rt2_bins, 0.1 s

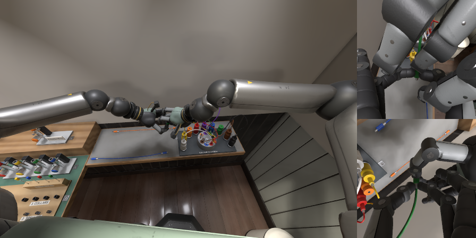R 524 79 1081, 42 52 -75, 6 81 59, 2, tips 0 -11 146, 23 42 147, 0 9 147, -23 41 147. L 528 92 1055, 21 -75 -63, -97 -22 -6, 4, tips 0 12 128, 23 -89 140, 0 -9 130, -23 -89 140. Base. Camera 135 8 1513, 69 6 -72, 8 -100 0

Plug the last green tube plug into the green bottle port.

0 128 128 128 128 128 128 255 128 128 128 128 128 128 128 128 128 128 128 128 128 128 128 128 128 128 255 128 128 128 128 128 128 128 128 128 128 128 128 128 128 128
